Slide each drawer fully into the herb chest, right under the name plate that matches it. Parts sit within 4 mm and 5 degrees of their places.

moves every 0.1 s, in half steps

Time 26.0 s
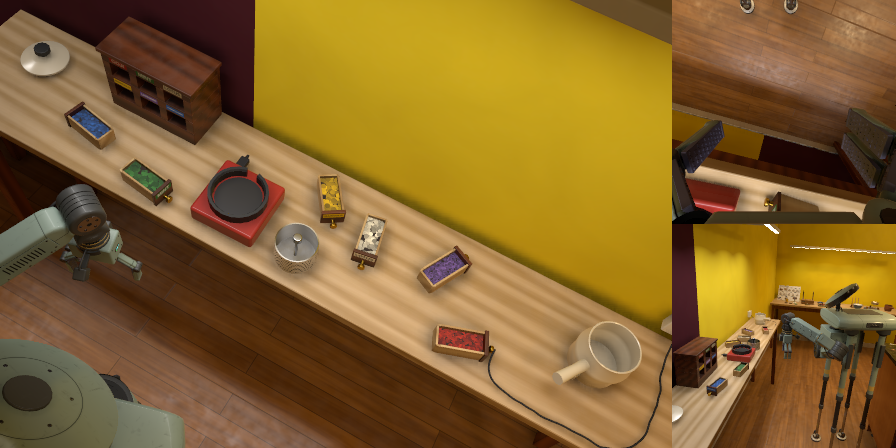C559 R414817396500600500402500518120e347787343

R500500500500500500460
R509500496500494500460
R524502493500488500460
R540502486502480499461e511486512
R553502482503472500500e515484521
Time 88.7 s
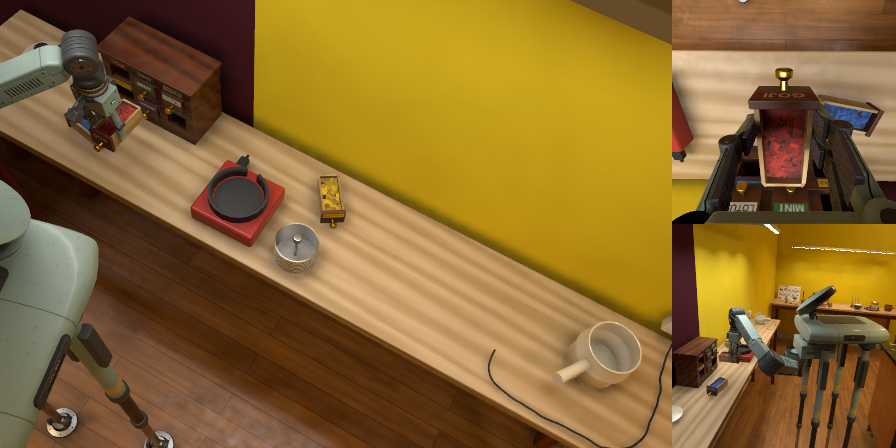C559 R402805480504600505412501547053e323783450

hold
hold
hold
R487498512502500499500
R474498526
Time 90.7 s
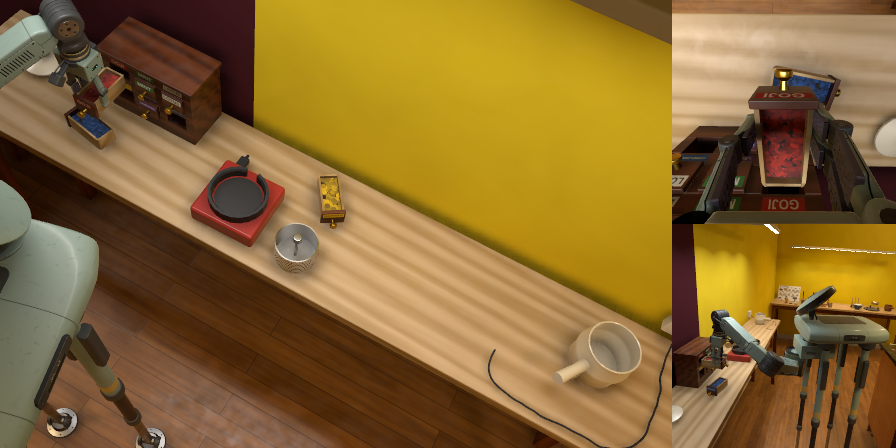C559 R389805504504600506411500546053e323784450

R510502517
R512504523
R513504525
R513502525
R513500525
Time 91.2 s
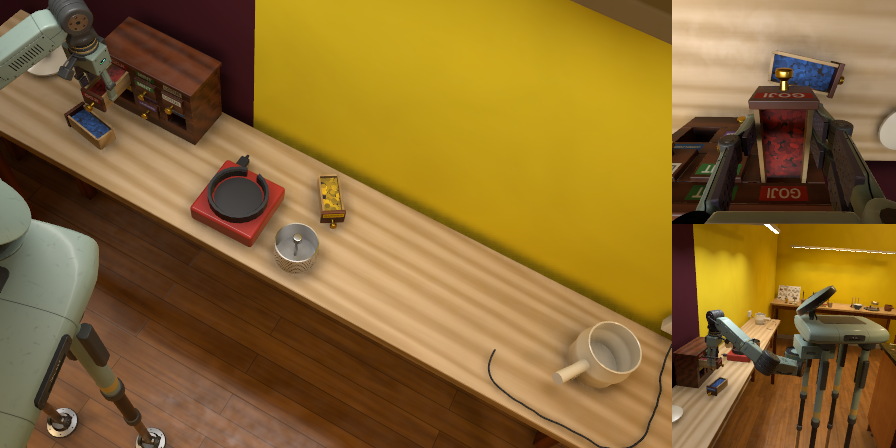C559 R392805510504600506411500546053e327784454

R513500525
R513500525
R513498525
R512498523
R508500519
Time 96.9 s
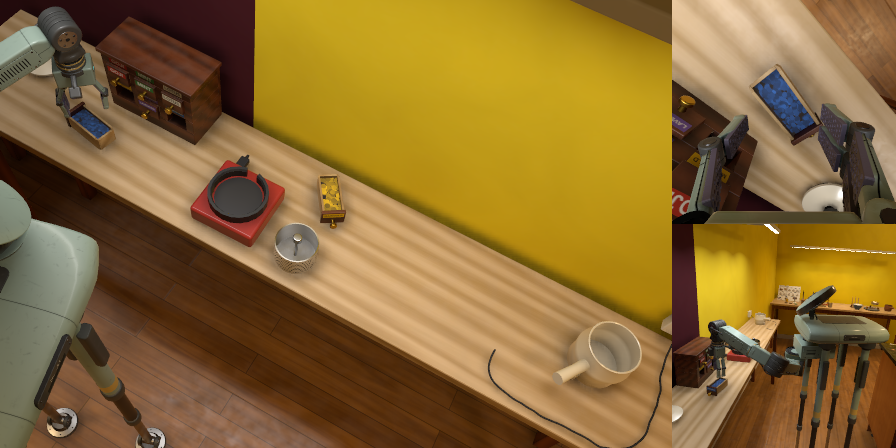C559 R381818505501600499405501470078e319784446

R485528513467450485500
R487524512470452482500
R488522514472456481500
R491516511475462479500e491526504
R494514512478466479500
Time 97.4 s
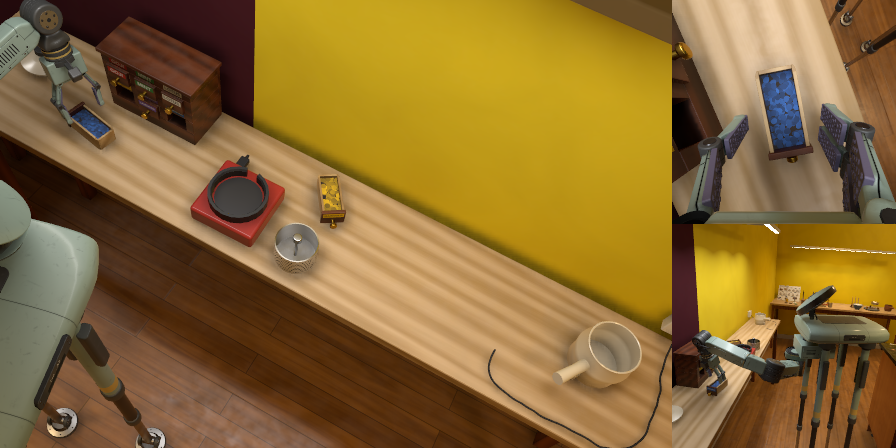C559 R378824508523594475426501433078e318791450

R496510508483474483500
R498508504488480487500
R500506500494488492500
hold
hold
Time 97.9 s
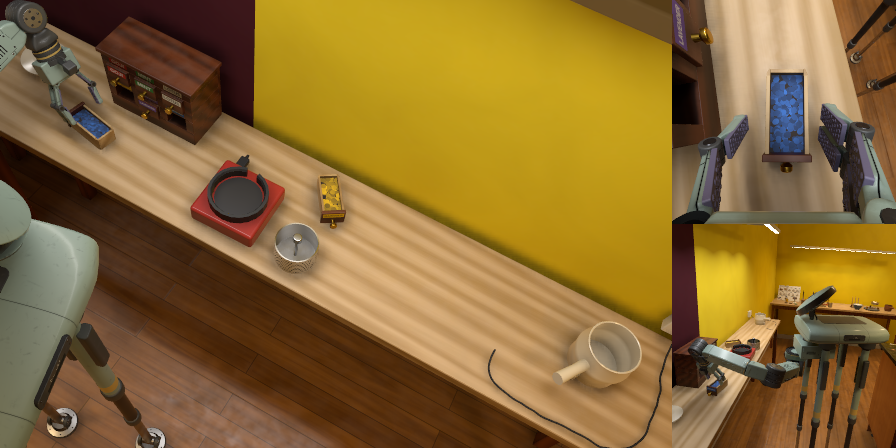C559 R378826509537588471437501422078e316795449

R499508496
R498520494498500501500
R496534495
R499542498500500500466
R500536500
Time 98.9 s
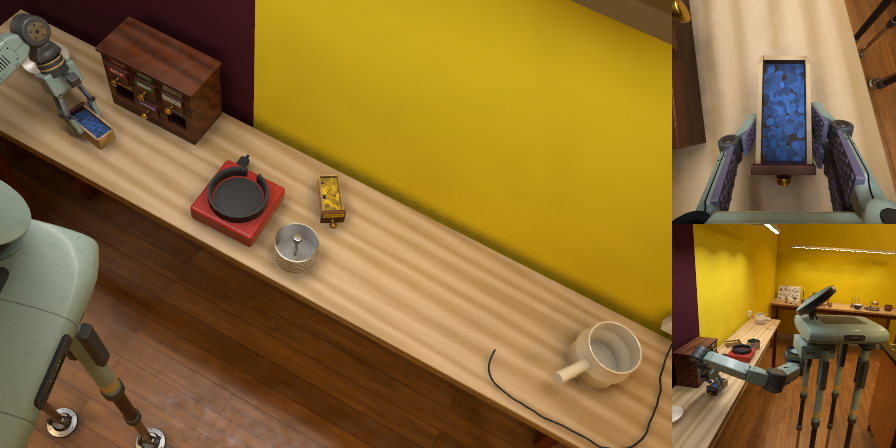C559 R377835509537588471437500422053e313800449

R500486500
R500472500
R502462499
R510460493500490500500e503472490
R521466488500480500500e496470481
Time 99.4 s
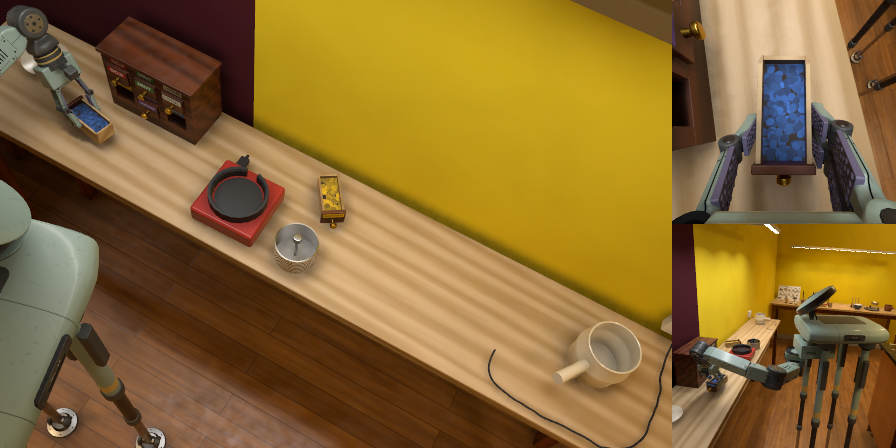C559 R378828508537588472439500421053e314796448

R530470481499470498500
R537474476499462498500
R543480471499456498500
R549482469499450498500e477492462
R553484467499446498500e477496462
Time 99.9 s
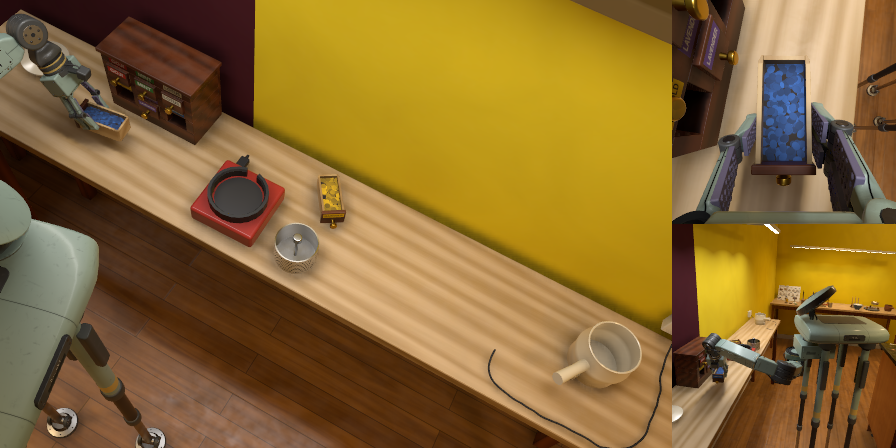C559 R388821501545588487471500404053e310790439

R555488467499444498500e480496465
R557490466500442497500e484498472
R560492467500438497500e488508484
R563494467499436498500e496498491
R562498470499436498500e506488501
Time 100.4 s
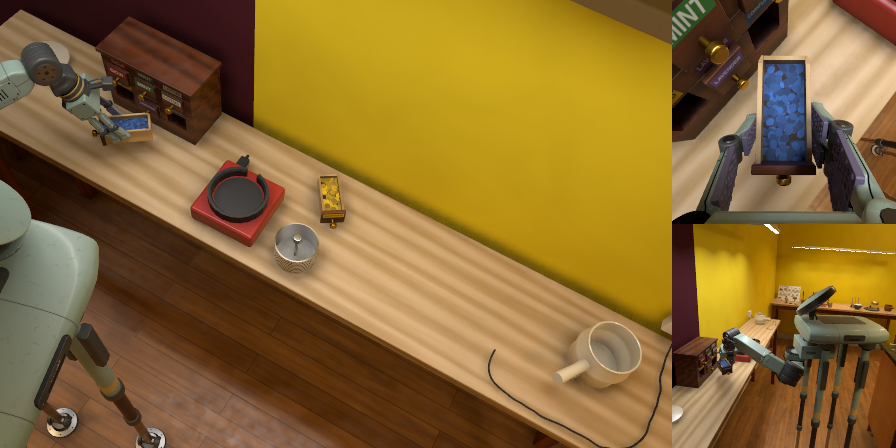C559 R404819493546588512526500403053e307789432

R559500472500440500500e513486515
R556502475500442500500e521490529
R554504479499442498500e533484538
R550508484499446498500e539478541
R542510490499452498500e544484547
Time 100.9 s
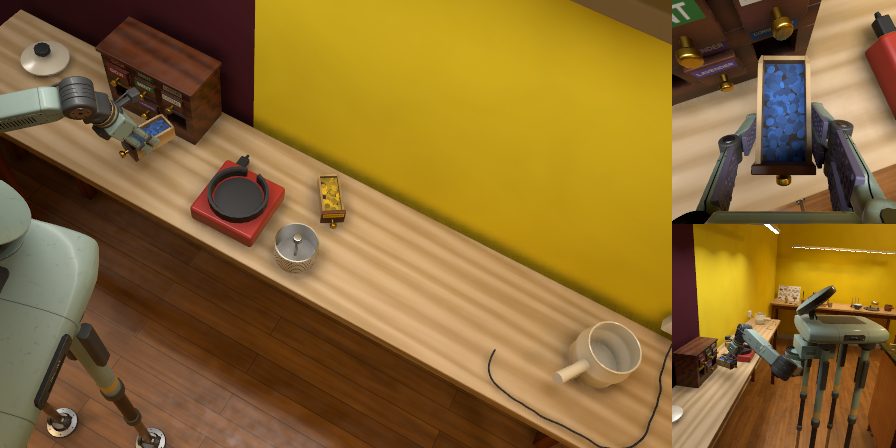C559 R419820487533588534571500430053e313784440

R534510493500456500500e545494552
R522510499498466501500e538502546
R514506505498474501500e530506538
R506502505499484498500e515506521
Re505504506
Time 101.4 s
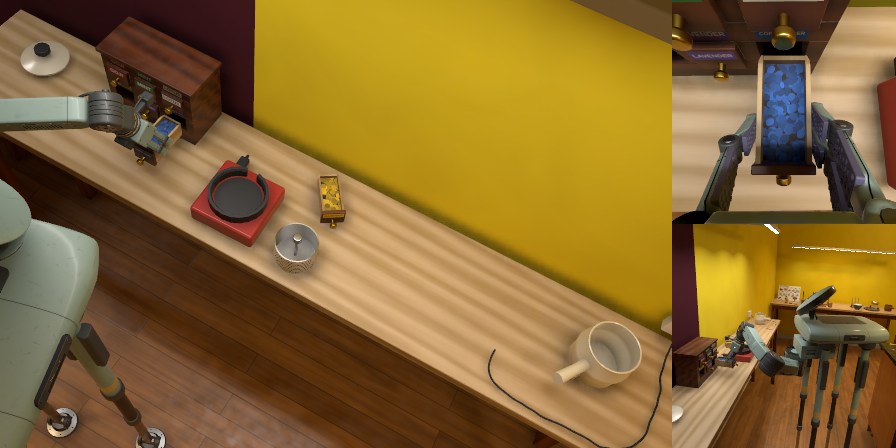C559 R424822486522588541588500453053e322784450

hold
hold
R500500503e502508506
R502502506501500502500e506516515
R505504514e511520522
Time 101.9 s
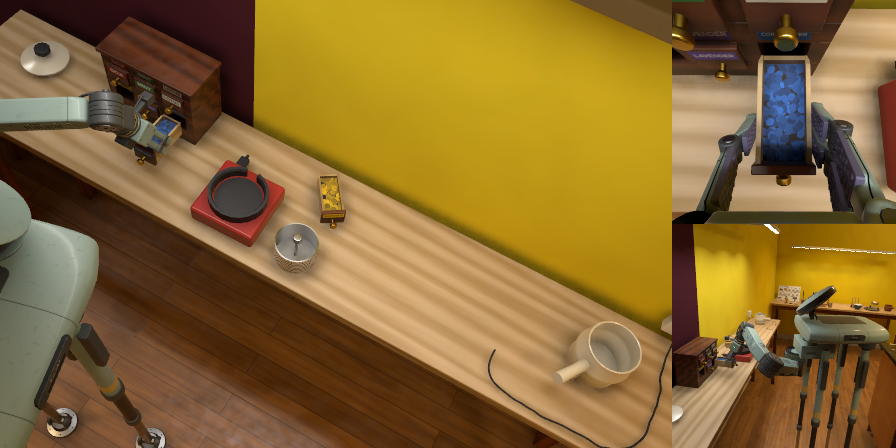C559 R424822487522588541588500453053e323786452

R510504520e515518524
R512504523e514512519
R514504522
R513502525
R513500525
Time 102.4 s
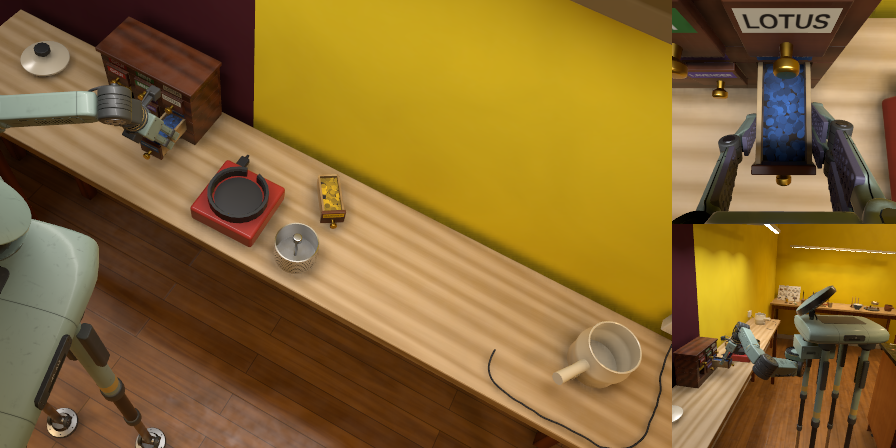C559 R427824493521588541588500453053e326789456

R513500525
R512500523
R510500517
R507500513
hold
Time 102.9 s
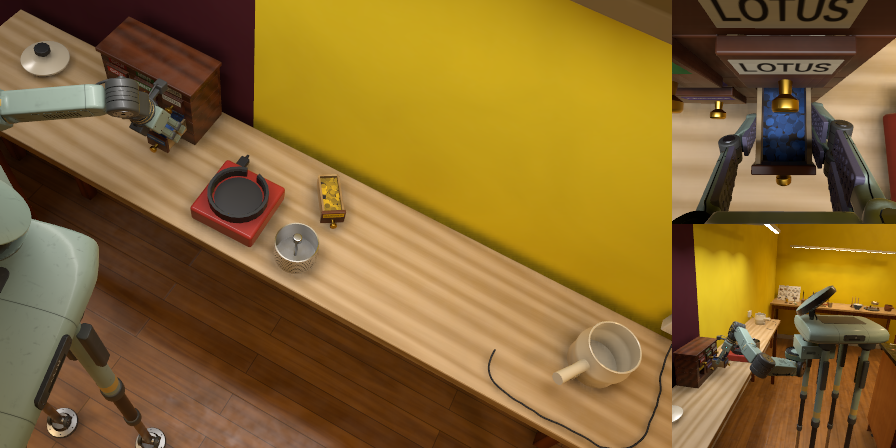C559 R430824498522588541588500453053e330788459

hold
hold
R501500502500500500517
hold
R501500502
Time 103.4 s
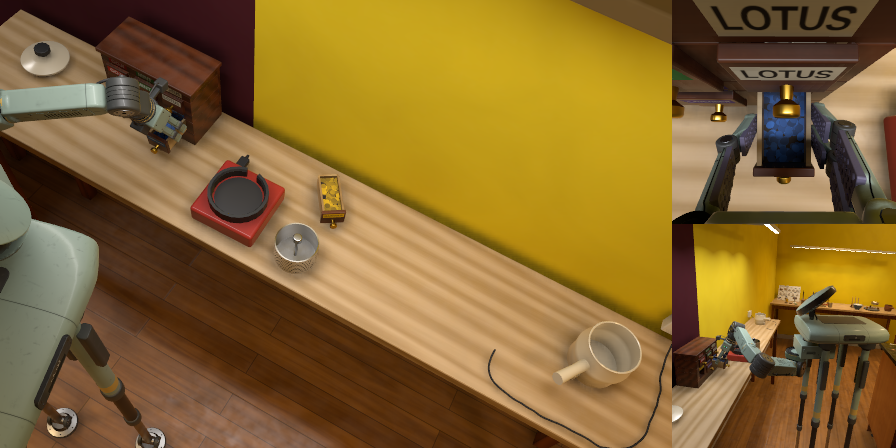C559 R430824499522588542588500453060e330788459

hold
R497500492502500499500
R490502480503500498500
R478506459506500495500
R468508439511500495500
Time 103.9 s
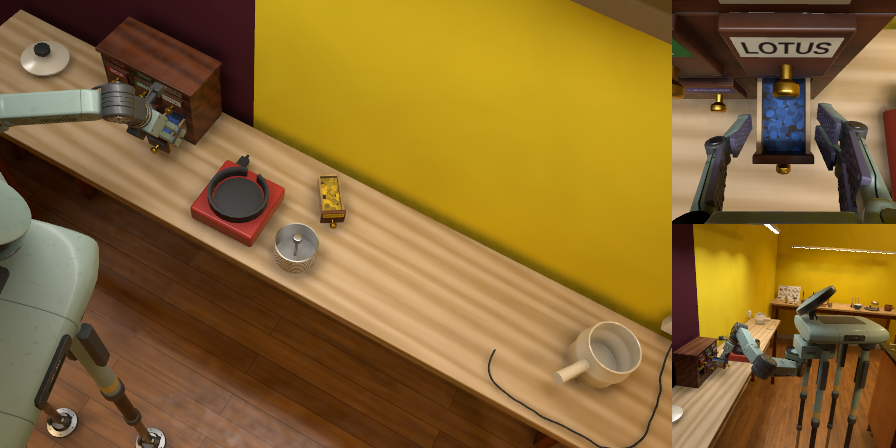C559 R428824494523587544588500453070e326789456

R464510430513500493500
R468510435511500495500
R480508458506500495500
R490504480502500499460
R497504492
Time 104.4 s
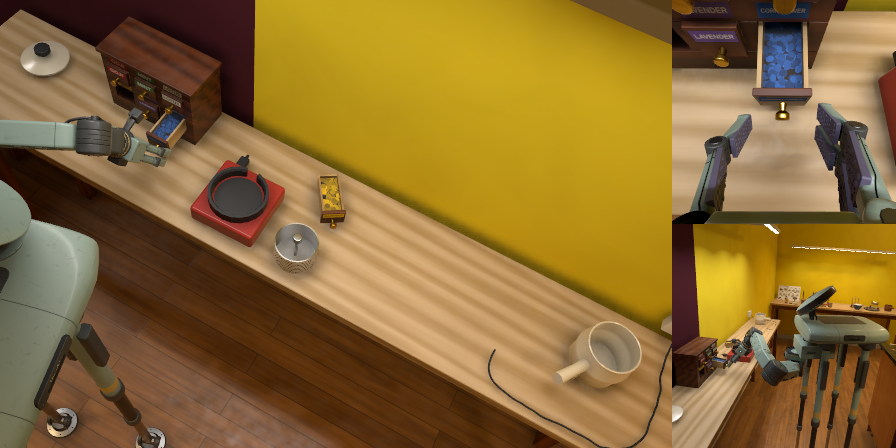C559 R422826481527582551588500453070e316792448

R499504498
R500504500
R501504502
R504504505
R504500509
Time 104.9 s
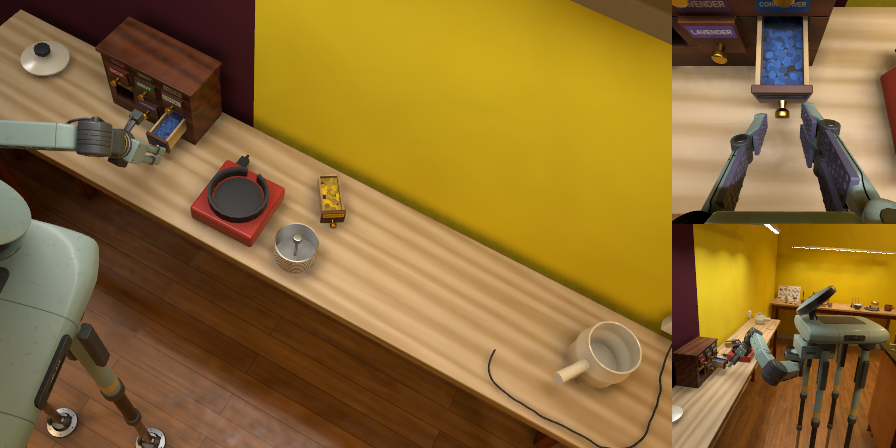C559 R422827481526582551588500453032e316792448

R511498522
R517498534
R524498544
R525496548
R523496545
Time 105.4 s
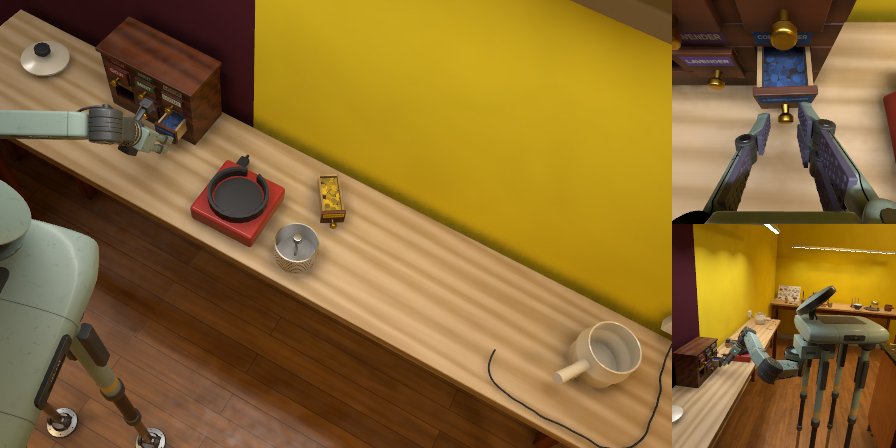C559 R426826490526582550588500453030e321791453

R520498542
R517498534
R513498525
R509498516
R504500509
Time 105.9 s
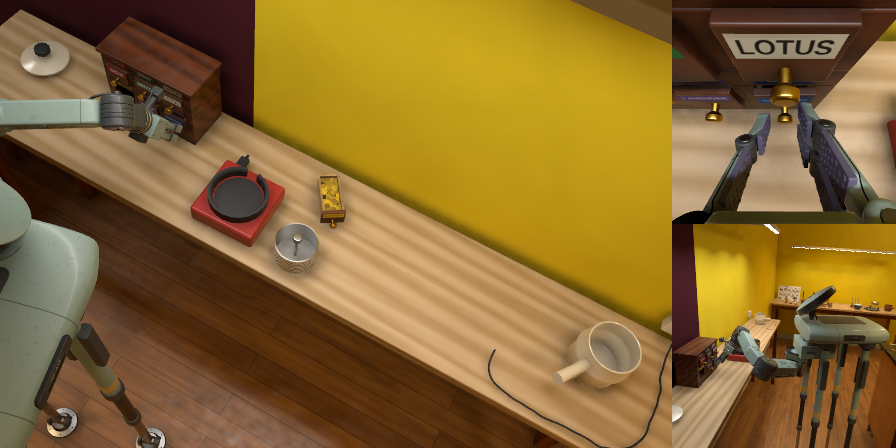C559 R431826498526582550588500453030e326790457

R504500505
hold
R501500504502498499500
R501500504
hold
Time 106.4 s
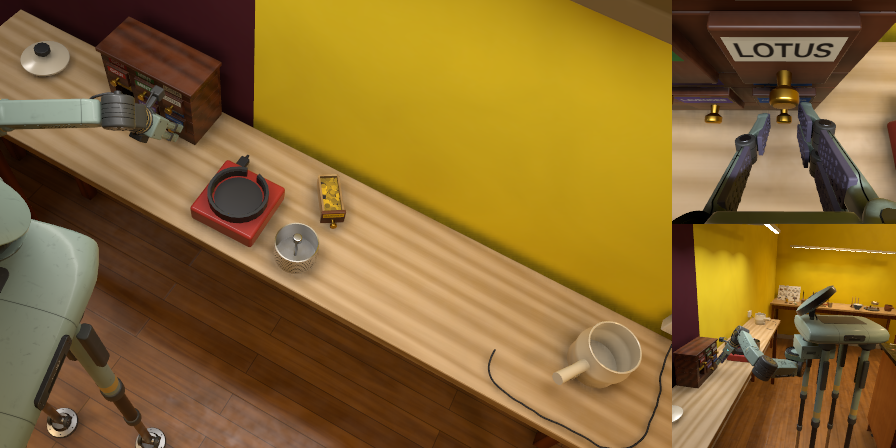C559 R431826499526582551588500453030e326790457

hold
R496498495500500500540e496508501
R490498483500500500540
R481498464500498500540
R479494454502498499540
R493488453502498499536
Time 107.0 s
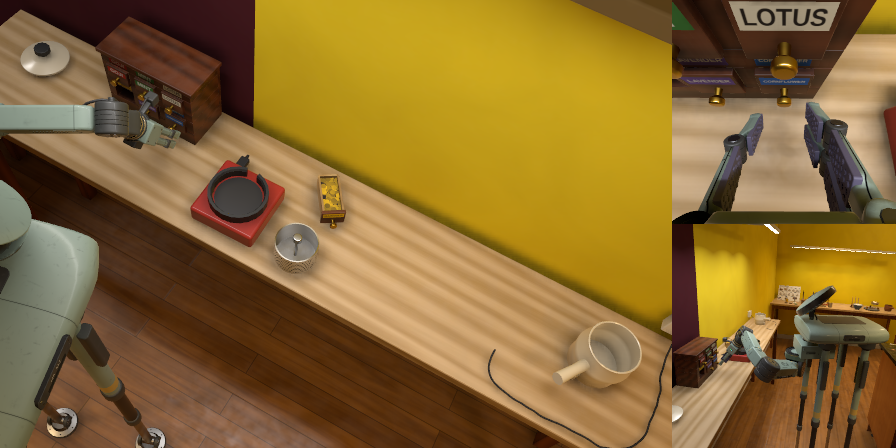C559 R428825492526582551589500454050e322791454

R514482458502496499500
R537476463503492498500e544484530
R555474467503490498500e569500558
R572472470505490496500e593494564
R585472471508488497500e611480558
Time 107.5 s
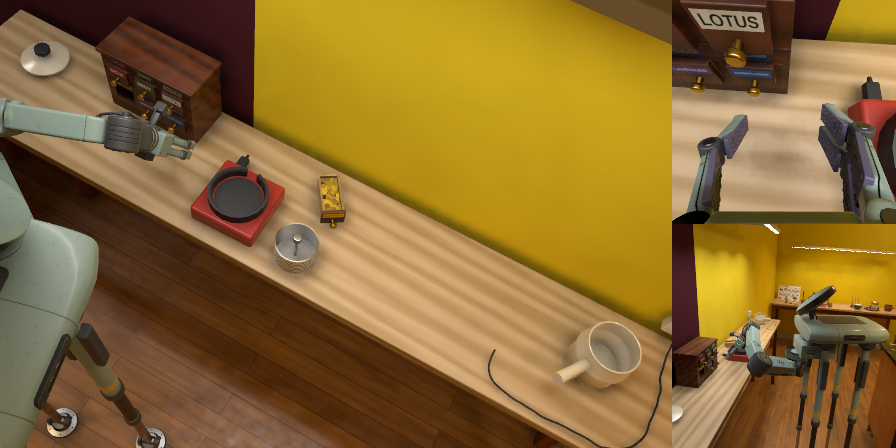C559 R438819483525579555592500460078e335788463

R596474472508486497500e624468546
R604480474508486497500e635460533
R613486475509486496500e647474529
R622492474509486496500e653476517
R624502474506486498500e652474499
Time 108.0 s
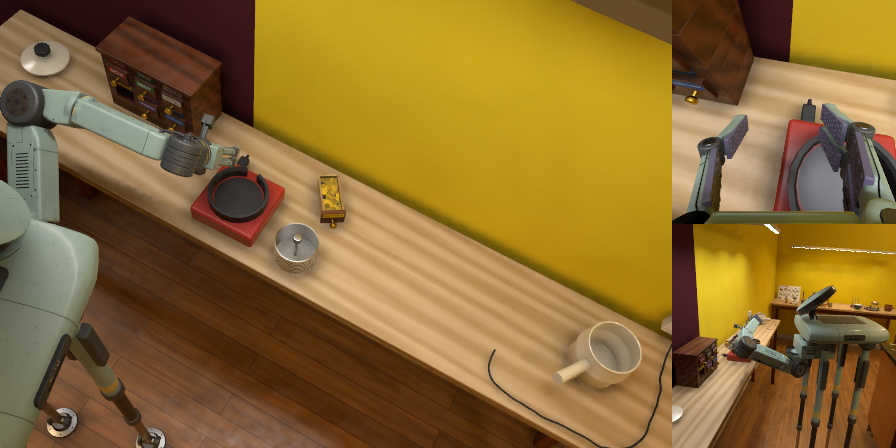C559 R467814476519574564596500473078e373780472

R626506476504486499500e652492491
R632510474499488498500e658518489
R630514475493488500500e647524478
R626514476488488501500e635520464
R623514475486488501500e628520455
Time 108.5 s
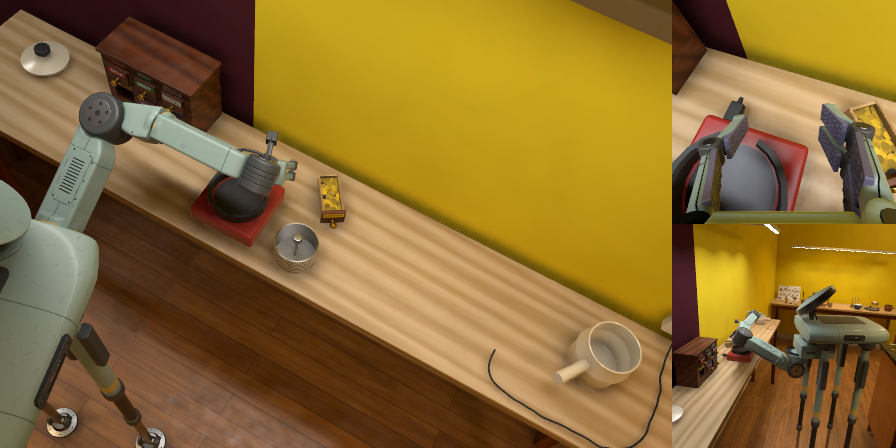C559 R500816469509577564599500486078e412781466

R614516477484490502500e615524451
R605520478483490500500e603524445
R596522480483488500500e593520438
R586522482484486499500e584520435
R572522483486486498500
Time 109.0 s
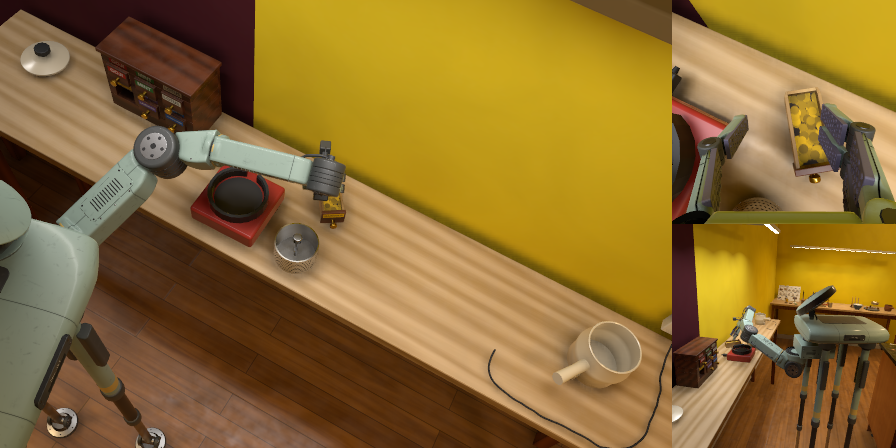C559 R527821463500585552600501498078e440787450

R554524486489484498500
R531520492493482497500
R515514497498482497500
hold
R500502500500496500500
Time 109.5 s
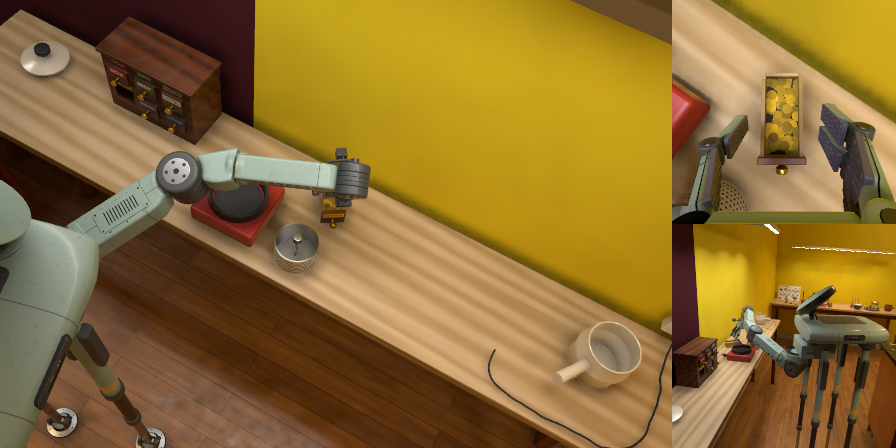C559 R535825460495588547599499513078e450791440

hold
hold
R500510500500502500500
R498520497
R498536497
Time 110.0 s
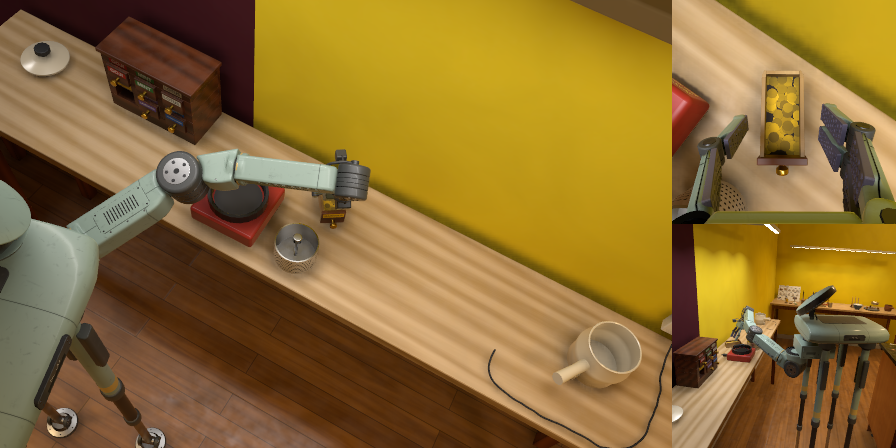C559 R535826460494588547599500513078e450792440

R499544498
R501540502
R501522502500500500466
R500510500
R499506498
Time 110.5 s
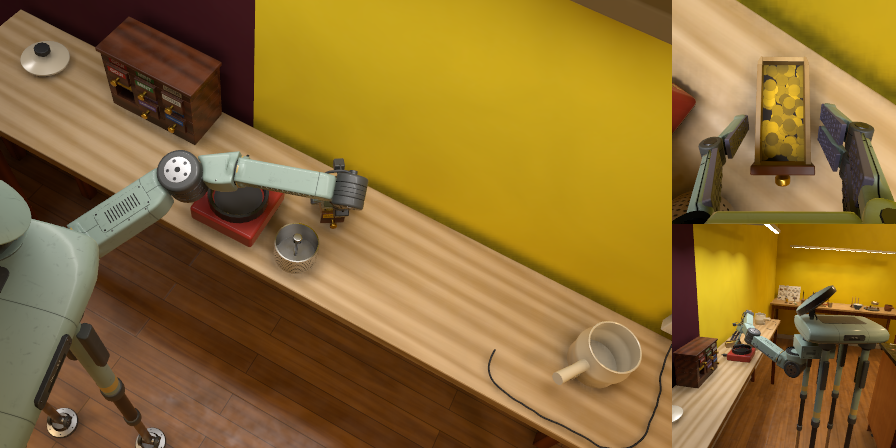C559 R535835460494588547599500513074e450795443

hold
hold
hold
hold
R500494500
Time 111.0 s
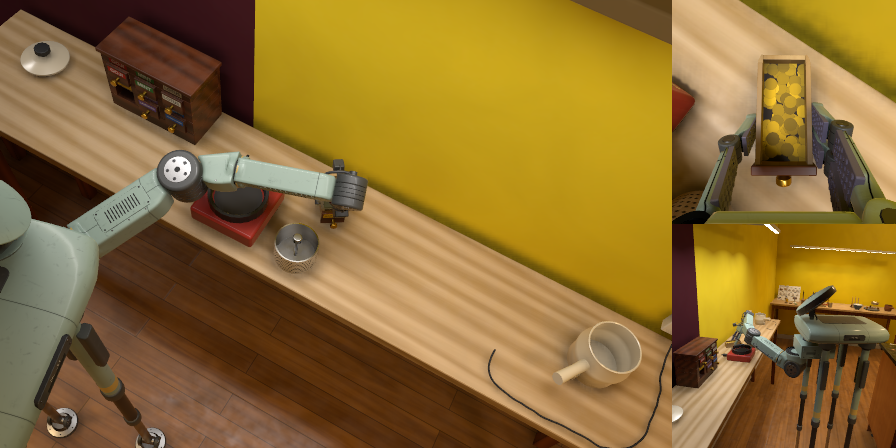C559 R535835460494588547599500513053e450795443

R500484500
R500470500
R498462501500502500500
R491458511503508500500
R480460524506516501500
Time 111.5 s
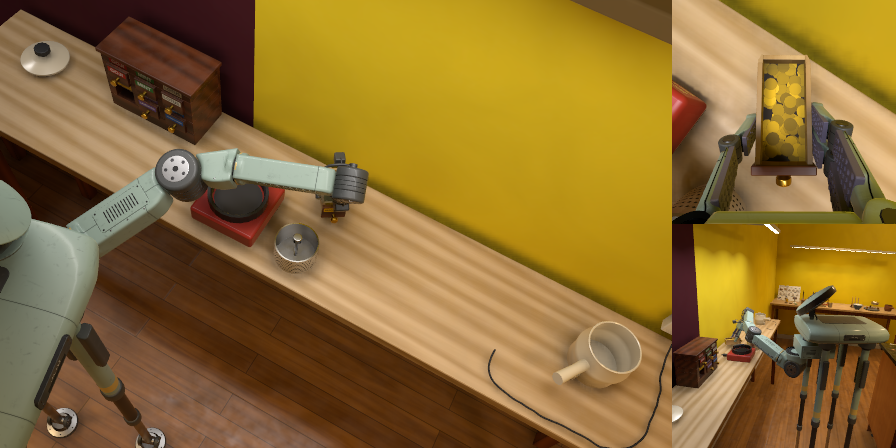C559 R534828460495588547599500510053e449792442

R466460532510520500500
R454460536513522501500
R443458537514522499500
R433460536516520498500
R421460535517520500500
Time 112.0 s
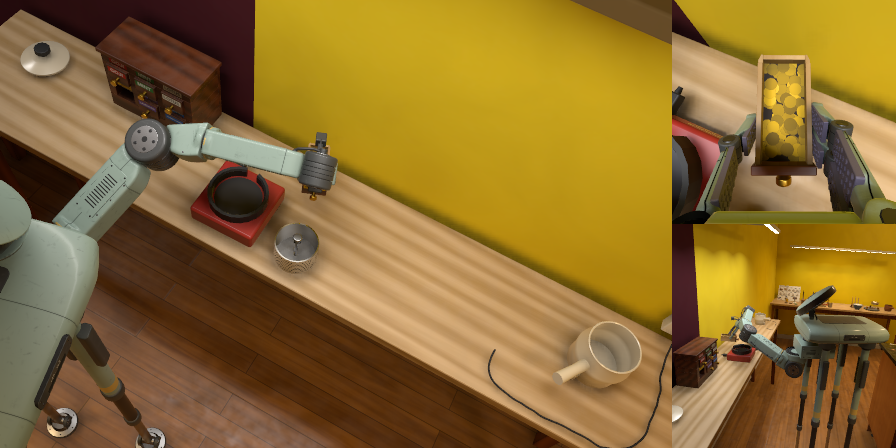C559 R521817470506581558600499490053e431783456

R412462532517520500500
R404468525513518498500e393490553
R398474519509518499500e392512556
R390482515504516499500e386514548
R380486508501516502500e377508538
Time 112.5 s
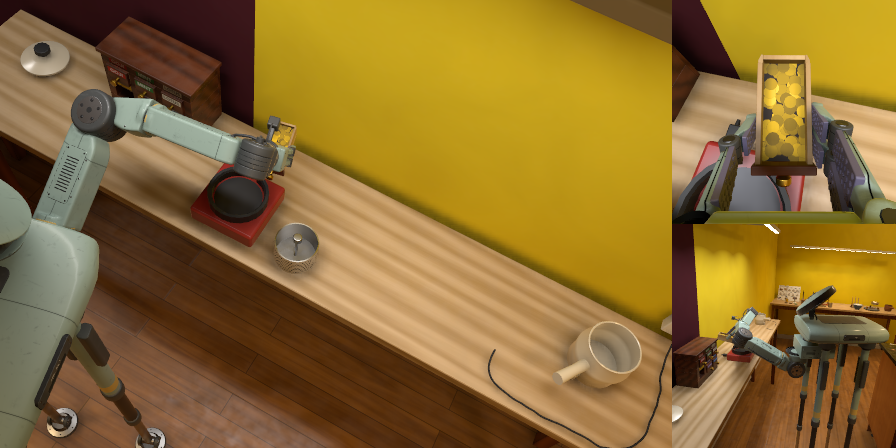C559 R496809476519574565596499473053e401781469

R377494500495514504500
R378500495491512504500
R378504492487510507500e379516506
R377506490486508508500
R374510493483506507500
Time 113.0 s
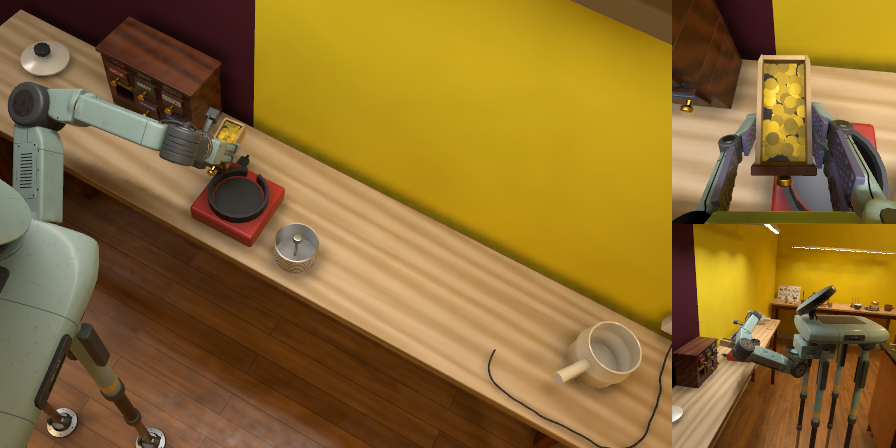C559 R463809474524579557592500461053e368785473

R378514495481504508500e387534488
R378516502481500508500e375514464
R377516508483498507500e373512451
R377516518485496506500e371514438
R380516528487494507500e382520432
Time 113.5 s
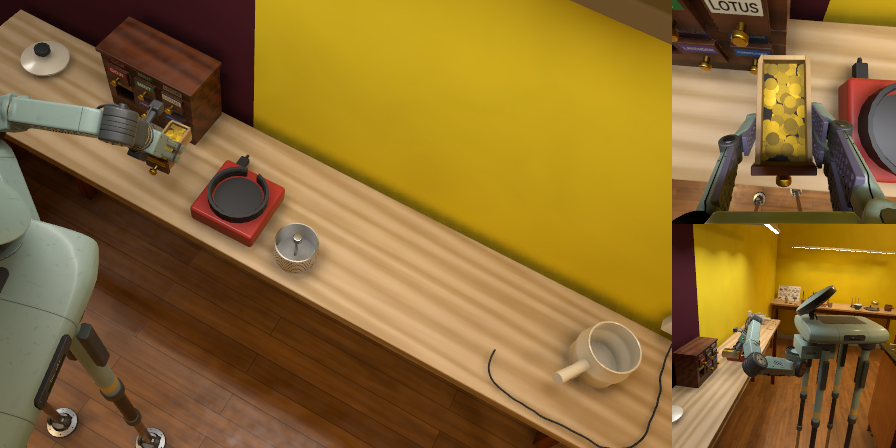C559 R430813475520587545592499460053e335791464

R382514538491494504500e389520422
R388514547494494502500e404534429
R392516556497494502500e419526425
R398518564e431526429
R415516567500502500500
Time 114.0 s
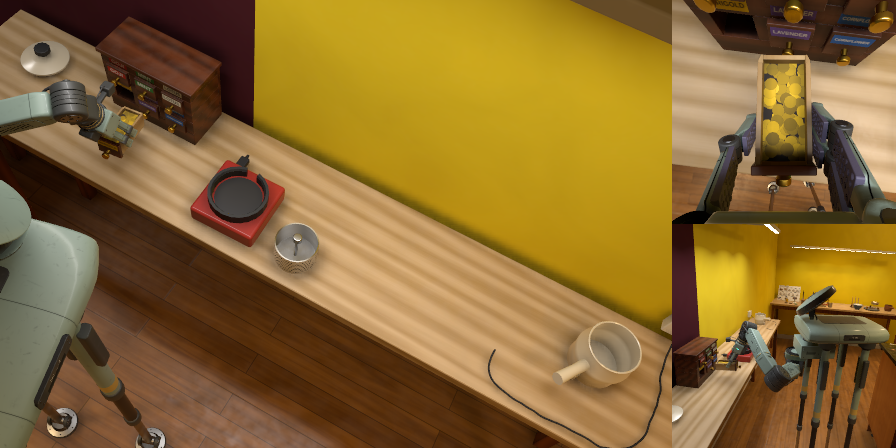C559 R401818488516590541593500464053e310798444

R432516566502506499500
R451520565503508500500
R468518558504512499500
R488514541504512499500
R500510527504512499500
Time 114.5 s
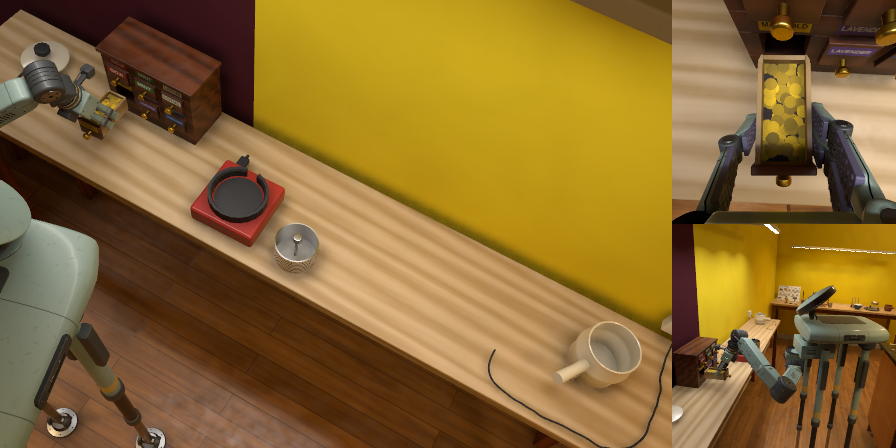C559 R389822503521589541590499456053e305809441

R505504514
hold
hold
hold
R501498502
R502498506
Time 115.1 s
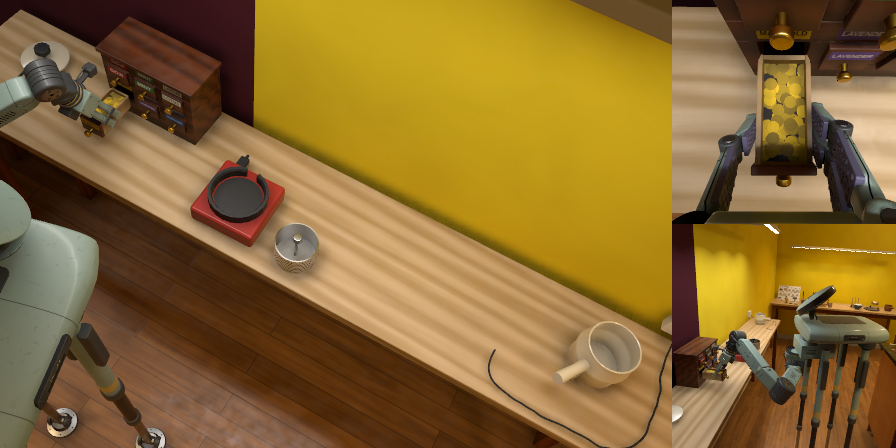C559 R390823505522588542589500454053e306810442

R507500513500502500500
R511502519
R512504523
R513502525502500499500
R513502525
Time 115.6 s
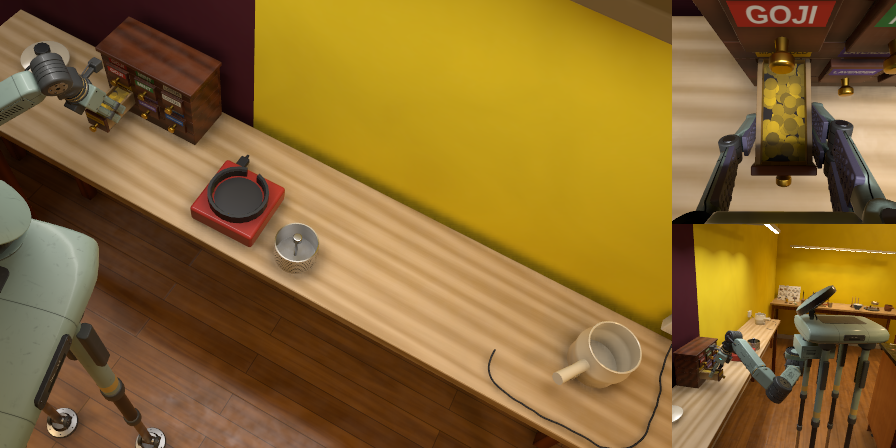C559 R392823510522588541588500453053e308810445

R514500522
R512500523
R511498522
R509500516
R506500508
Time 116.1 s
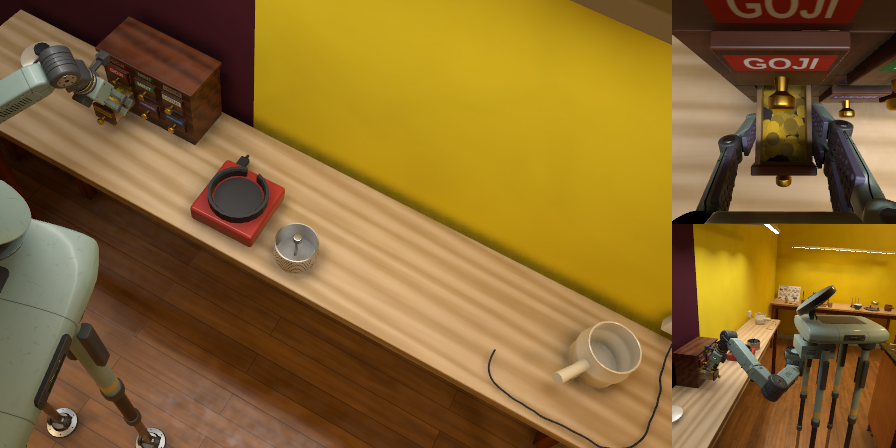C559 R396824516523588541588500453053e311809449

hold
hold
hold
R501500502500500500517
hold
hold
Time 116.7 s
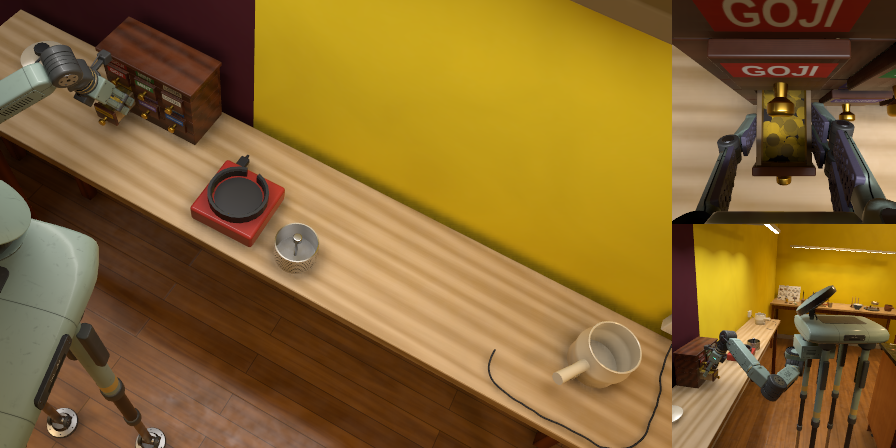C559 R396824517522588542588500453057e312809450

hold
R495500494
R490502483503500498500
R478506459508500497500
R467508440511500495500
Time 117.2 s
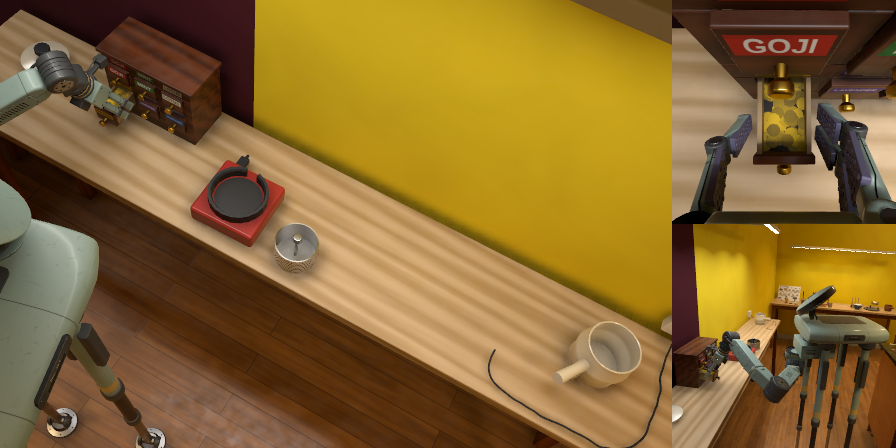C559 R394824512523587544588500453070e308811446

R462508431511500495500
R466510436510500493500
R477508458506500495500
R489504481502500499460
R496502495
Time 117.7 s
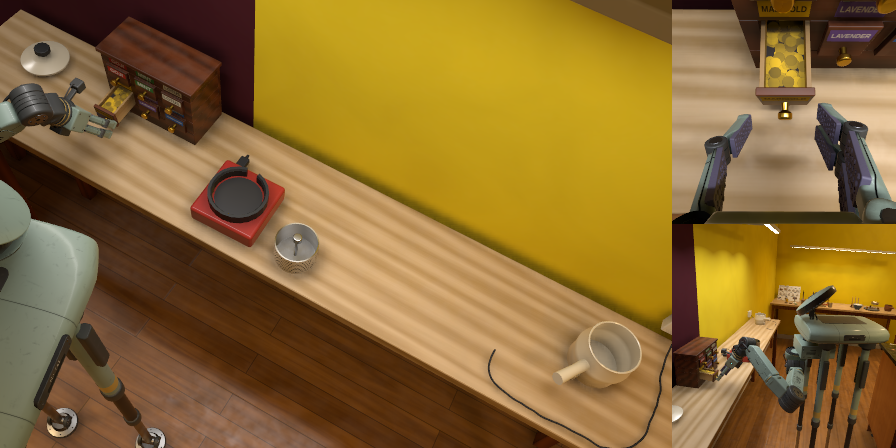C559 R387826500527582551588500453070e299819432

R499504498
R499506498
R501506502
R504502505
R506500508
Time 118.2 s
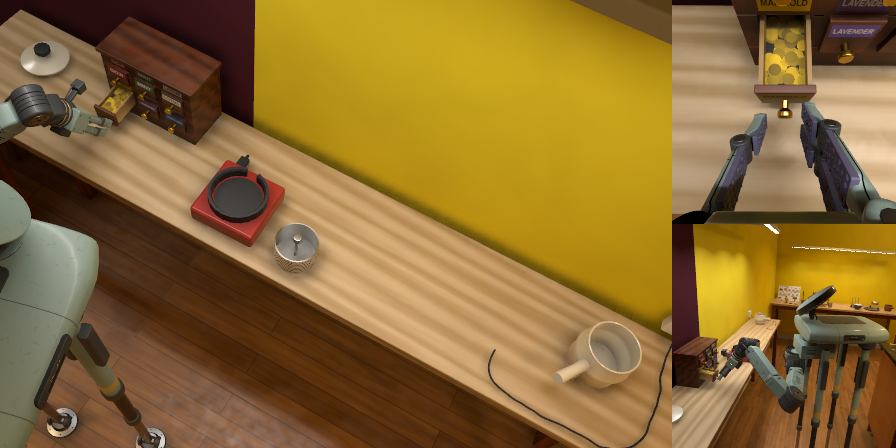C559 R387827500527582550588500453033e299819432

R511498522
R517498534
R523498545e521496539
R525498548
R526496546
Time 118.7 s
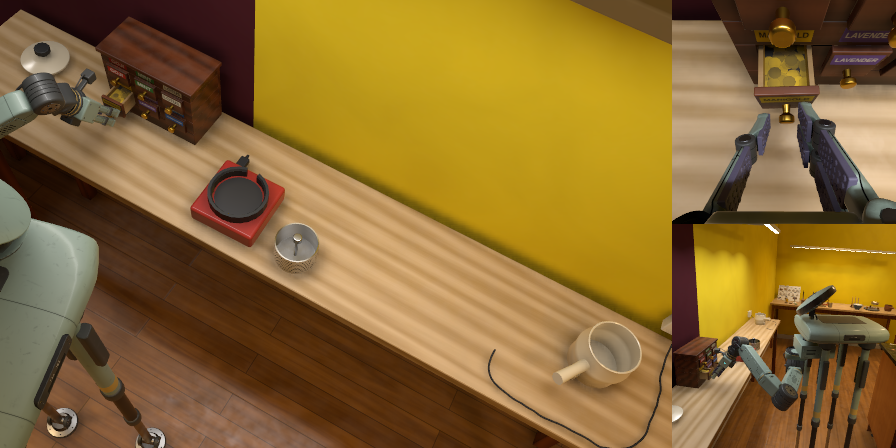C559 R391827509527582550588500453030e304817440

R523496542
R517498534
R514498527
R509498516
R506500508
